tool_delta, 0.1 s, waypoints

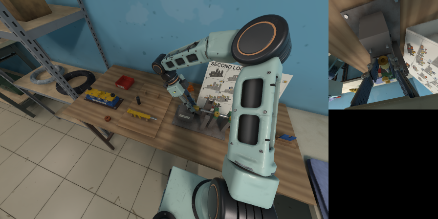R 155 519 413, 60 77 -22, 35 -1 94, 29. Base. Camera 642, 0 80 60, 100 0 0

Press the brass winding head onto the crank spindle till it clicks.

R500500500500500500471 B500501500
